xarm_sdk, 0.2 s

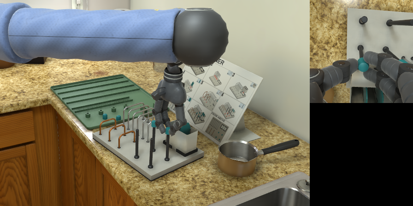R 576 -505 153, 2 3 -100, 23 97 3, 7, tips 0 -16 176, 15 13 178, -15 14 178. Base. Camera -488 -1189 839, 74 52 -43, 59 -81 4
arm.set_servo_cartesian([576.4, -504.7, 153.0, 178.3, 0.6, 166.8])
arm.set_gripper_position(40)
arm.move_thumb(0.0, -16.1, 176.2)
arm.move_index(15.2, 12.8, 178.3)
arm.move_middle(-15.2, 14.3, 178.2)
base.move(0.0, 0.0, 0.0)

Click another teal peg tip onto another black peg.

arm.set_servo_cartesian([576.2, -505.2, 149.4, 178.3, 0.6, 166.8])
arm.set_gripper_position(29)
arm.move_thumb(0.0, -17.1, 176.2)
arm.move_index(15.2, 11.8, 178.2)
arm.move_middle(-15.2, 13.3, 178.2)
